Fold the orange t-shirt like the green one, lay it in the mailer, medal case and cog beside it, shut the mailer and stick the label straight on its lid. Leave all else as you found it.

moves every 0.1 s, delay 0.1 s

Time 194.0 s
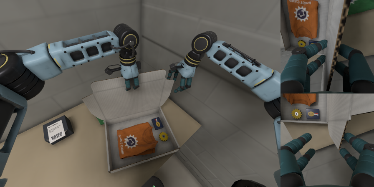C549 R544595350474597500470492595051t518467631i519534631m481528630r481472630e601559290 L489590339500600500463500593000t518507630i519495630m481491631r481504629e425540297 E497549

R487497507491502509500t500503500i500496500m500498500r500501500
R489498505493502507500t500508499i500489499m500490499r500509499
Rt500502500i500497500m500497500r500502500
R495499501m500503500r500497500
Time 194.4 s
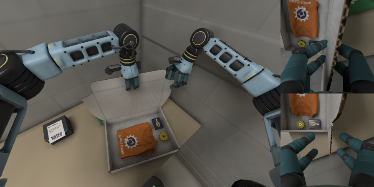C549 R540594352465593491472499596040t518472631i519528631m481525630r481475630e597560292 L489590339500600500463500593000t518507630i519495630m481491631r481504629e425540297 E497549

Rm500506501r500494501
hold
R499500499500500500500 Li500530478m500536473r500474482
hold
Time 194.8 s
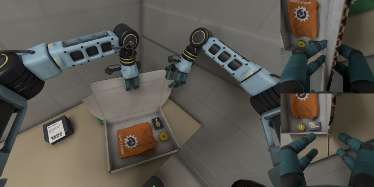C549 R539594352464593491473499596043t518470631i519529631m481529631r481470631e597560293 L489590339500600500463500593000t518507630i519495630m481491631r481504629e425540297 E497549

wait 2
R499499500t500511500i500490500m500495500r500511500
R498499500t500505500i500495500r500505500
Rt500505500i500495500m500495500r500506500
R497500500t500505500i500495500m500494500r500506500
